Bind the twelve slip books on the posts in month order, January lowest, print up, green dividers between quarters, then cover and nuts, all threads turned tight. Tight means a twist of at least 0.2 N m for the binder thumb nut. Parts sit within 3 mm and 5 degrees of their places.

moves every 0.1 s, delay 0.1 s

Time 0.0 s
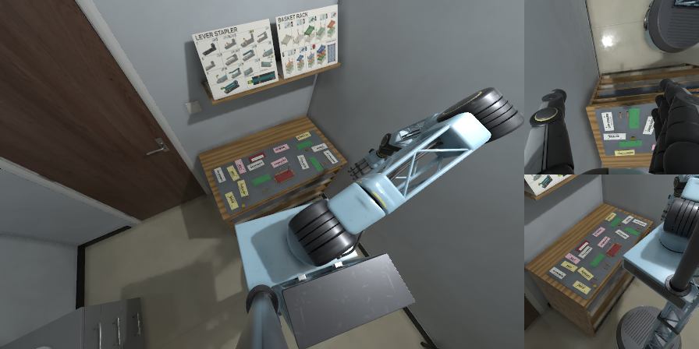C560 R671743400500600500404500471152t500408676i530590678m500590678r470590678e642580339

hold
Ri500503499r500503499
Ri500513494r500513494
Ri500520490r500520490
Ri500528483r500528483
Ri500522485r500522485
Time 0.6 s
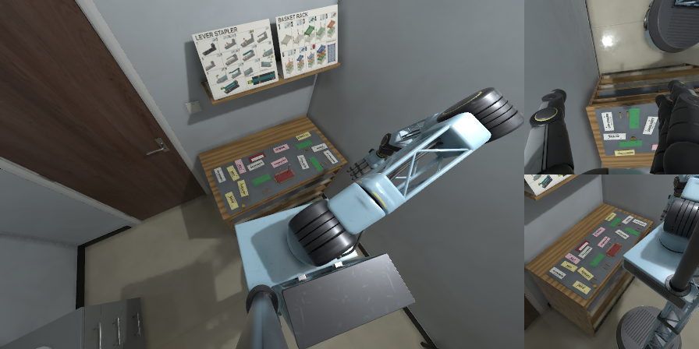C560 R671743400500600500404500471152t500408676i530606671m500590678r470606671e642580339

Ri500512491r500512491
Ri500506495r500506495
Ri500503497r500503497
hold
Ri500502498r500502498
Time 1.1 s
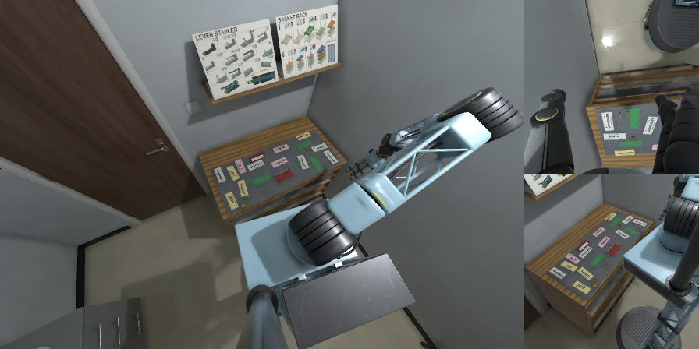C560 R671743400500600500404500471152t500407676i530622659m500590678r470622659e642580339

R500499500i500504496r500504496
Re499500499
hold
Re499502498
Ri500503497r500503497e499502497
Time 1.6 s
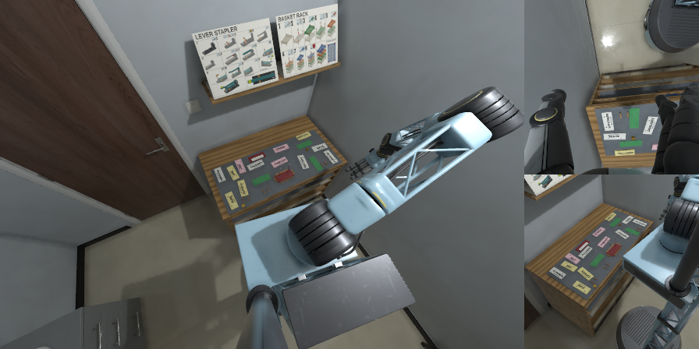C560 R671741400500600500404500471152t500407676i530622660m500590678r470622660e642579338

Re499502497
Re498502497
Re498503496
Re498504495
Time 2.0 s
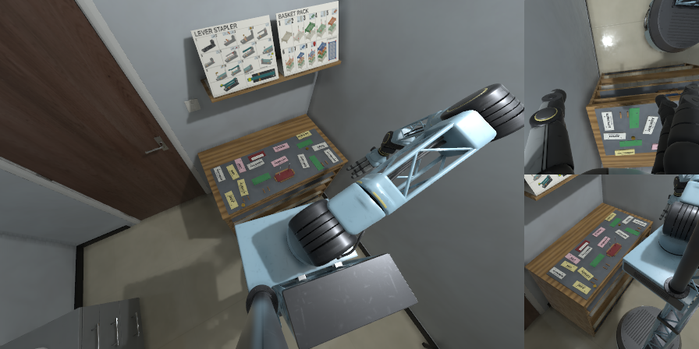C560 R671738400500600500404500471152t500407676i530621660m500590678r470621660e641576337

Ri500503497r500503497e497503495
Re497504495
Re497505494
Ri500503497r500503497e497505494
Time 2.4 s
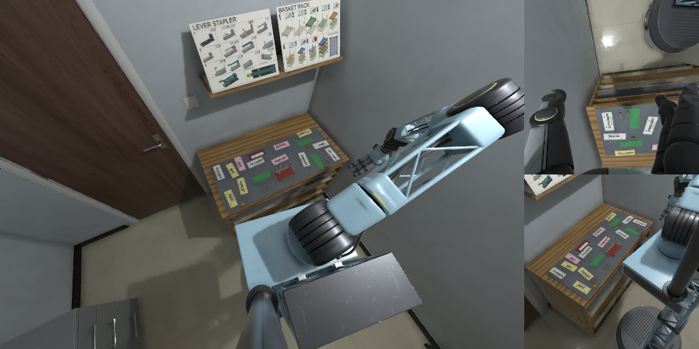C560 R671731400500600500404500471152t500407676i530620661m500590678r470620661e640571335

R499499500e496506494
Ri500503497r500503497e496506494
Ri500503497r500503497e496507493
Ri500503497r500503497e496507493
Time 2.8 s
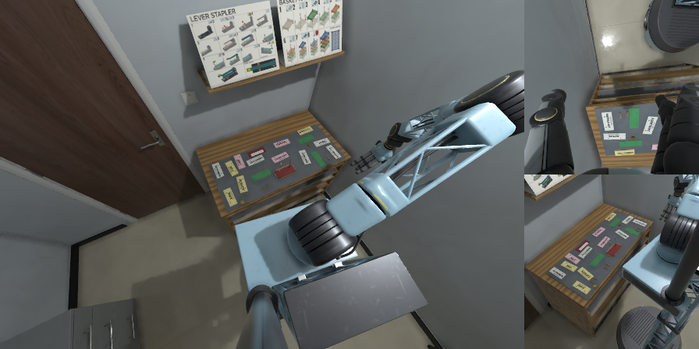C560 R671723400500600500404500471152t500407676i530619662m500590678r470619662e638566333

Ri500503497r500503497e496508493
Re495507493
R500500500e495508493
Re495508493
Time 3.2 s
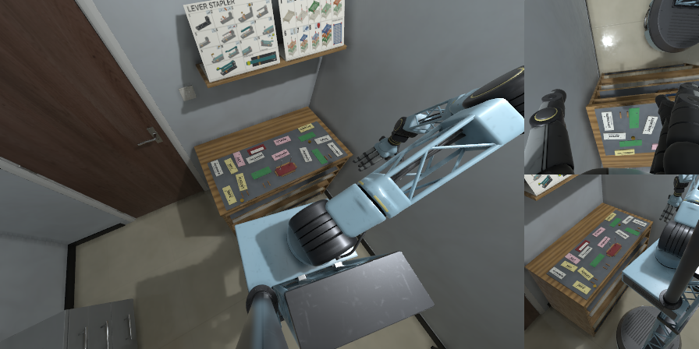C560 R671714400501600500404501471152t500407676i530616664m500590678r470616664e637560330

Ri500506495r500506495e495509493
Re494509493
Re494509493
Ri500505496r500505496e495509493
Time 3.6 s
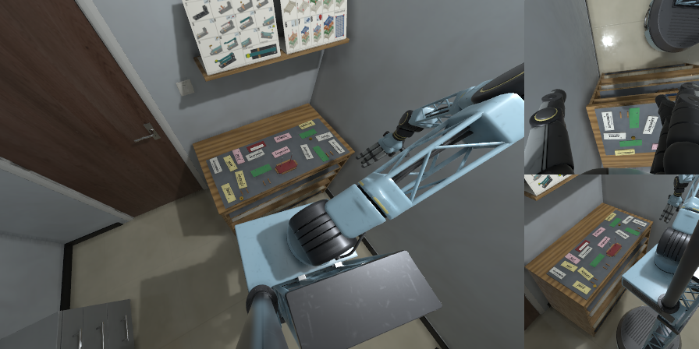C560 R671704400500600500404500471152t500407676i530618663m500590678r470618663e633554326

Ri500505496r500505496e495509493
Ri500505496r500505496e495510493
Ri500504496r500504496e494510494
Re494510494
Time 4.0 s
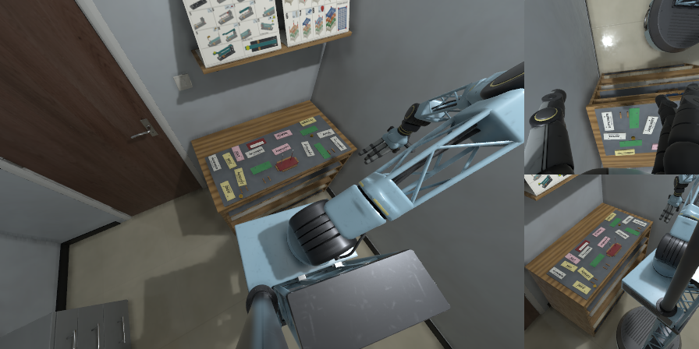C560 R671696400500600500404500471152t500407676i530622660m500590678r470622660e632549324

R500500500e494510494
Re494510494
Re494511494
Re494511494
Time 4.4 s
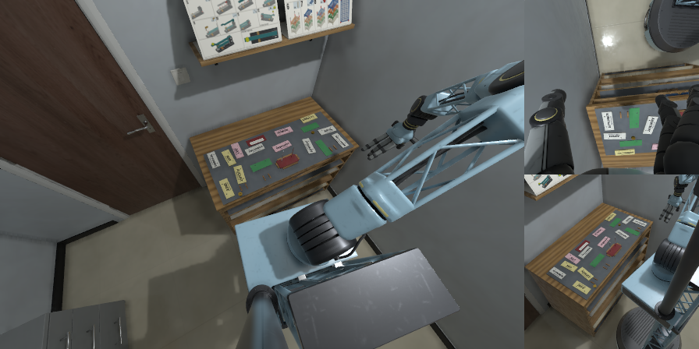C560 R671687400500600500404500471152t500407676i530624657m500590678r470624657e629544321

Re494511494
Re494511494
Re494512494
Re494512494
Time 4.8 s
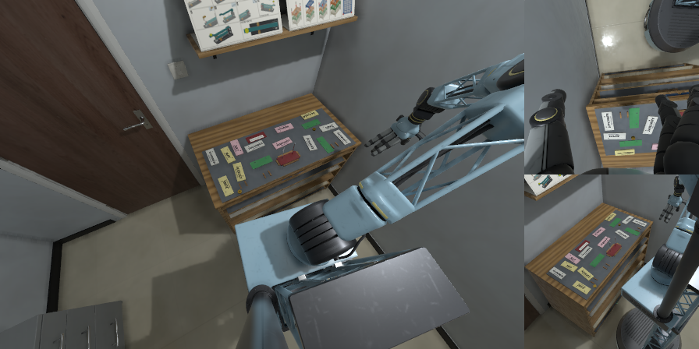C560 R671678400501600500404501471152t500407676i530624657m500590678r470624657e626540319

Re494512495
Re495510496
R500501500e496509497
Re497508497
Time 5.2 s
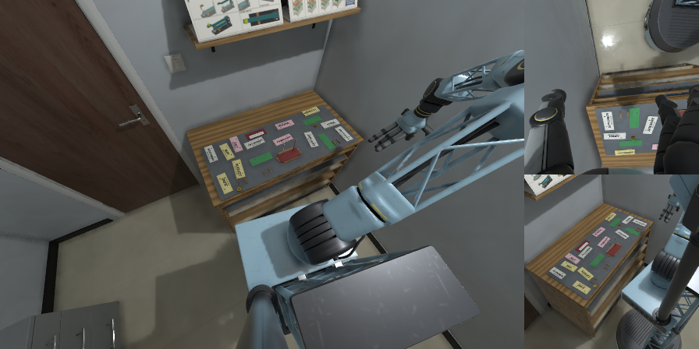C560 R671670400501600500404500471152t500407676i530624657m500590678r470624657e624536316

Re497507497
Re497506498
Re497505498
hold
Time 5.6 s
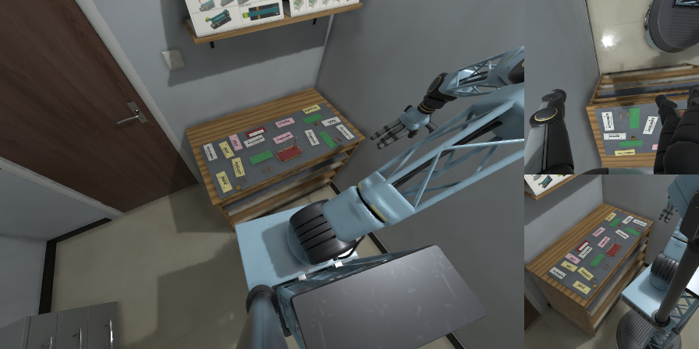C560 R671665400500600500404500471152t500407676i530624657m500590678r470624657e622534315

Re499504499
R500501500
hold
hold
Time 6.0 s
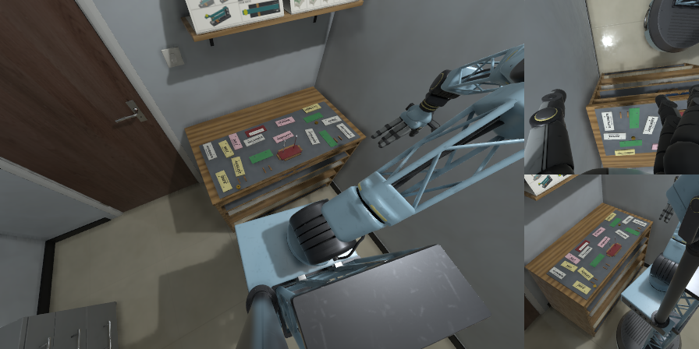C560 R671663400500600500404500471152t500407676i530624657m500590678r470624657e622534315

hold
R497500500500501500500t500502500m500498500
R491500499500502500500t500506500m500494500
R477500498500505500500t500509500m500491500
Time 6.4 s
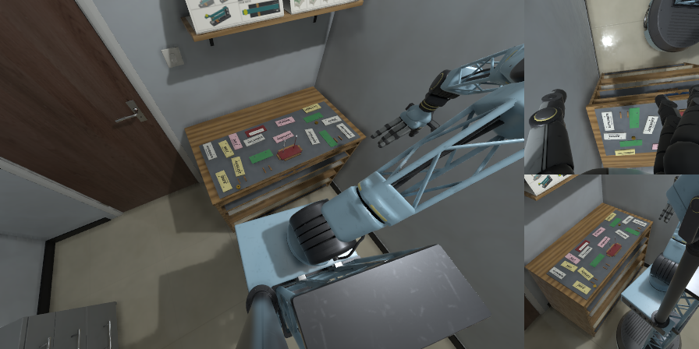C560 R670663400500600500404500472152t500409676i530624657m500589678r470624657e621533315

R462500498500508500500t500510500m500490500
R448499497500511500500t500510499m500490499
R439499496500513501500t500509499m500490499
R436499496500514501500t500507500m500490500
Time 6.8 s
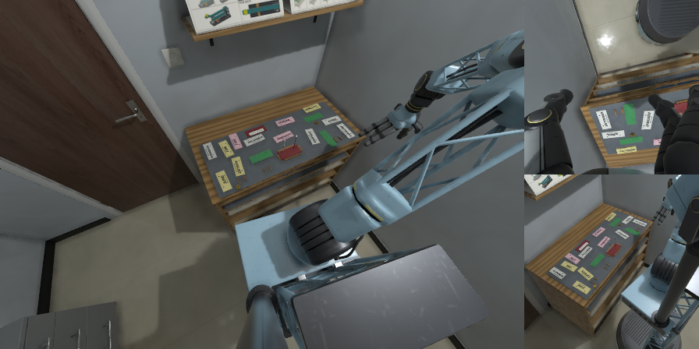C560 R653663398500600500401501485131t500421676i530624657m500575678r470624657e613527315

R435499496500514500500t500506500m500490500
R434500496499514500500t500507500m500489500
R434500496499515501500t500507500m500489500
R435499496500515501500t500508500m500489500
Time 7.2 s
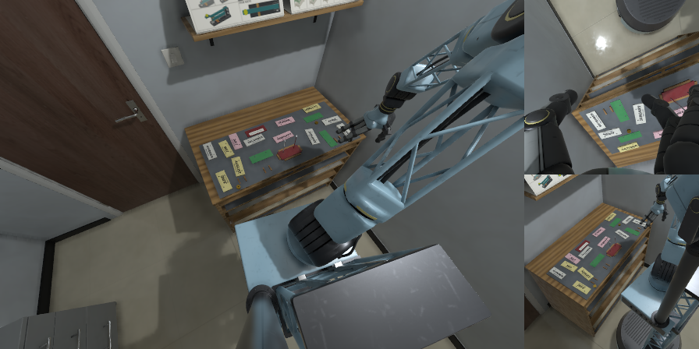C560 R625663397501600500400501506110t500429676i530624657m500563678r470624657e597517316

R435499496500514501500t500508500m500489500
R434501496499514501500t500509499m500488499
R435504496499514501500t500509500m500488494
R436507497500514501500t500509500m500488489e474495503
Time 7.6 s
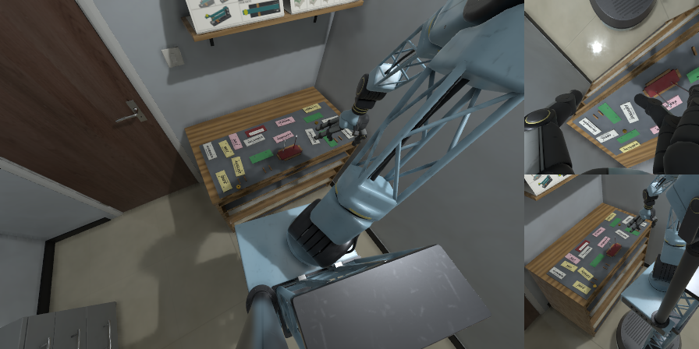C560 R593664395501600500405501531084t500439676i530624657m500546676r470624657e578510318

R435508496500514501500t500509500m500494492
R435509496500514501500t500509500m500496493
R435509497500514501500t500509498m500498496
R436509496500514501500t500510493
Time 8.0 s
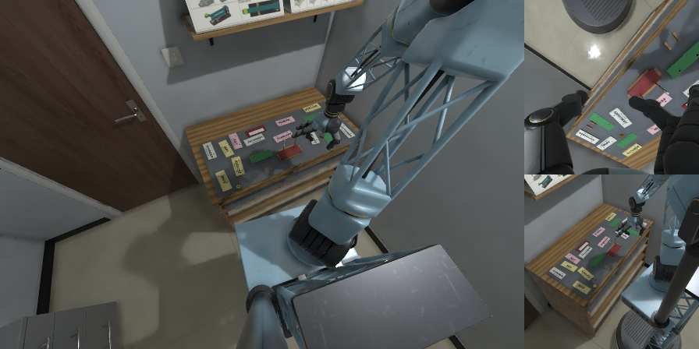C560 R569667393501600500412500548068t500447676i530624657m500539667r470624657e569508319

R438509496500513501500t500511488
R440509496500513501500t500507496i500500501m500497499r500500501
R442509496499513501500t500506503i500495504m500490497r500495504
R444508497500512501500t500500498i500499500m500501500r500499500
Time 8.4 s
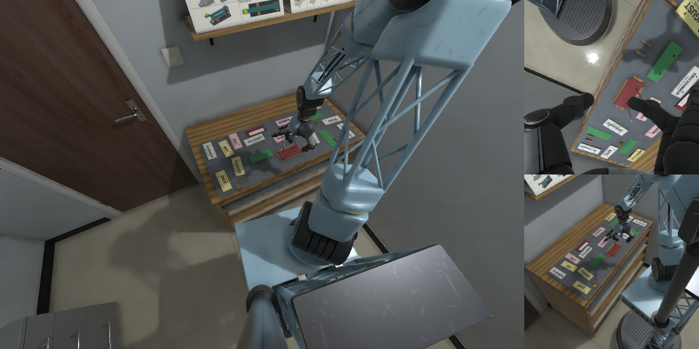C560 R543671391500600500424500565054t500459668i530625656m500536664r470625656e558508324

R444508497500512500500t500503495m500501500e480504513
R447507496500512500500t500504496i500502498m500496499r500502498e482505513
R456507497500510501500t500499496i500506495m500503501r500506495e482504512
R469506498500507501500t500498497e486503509
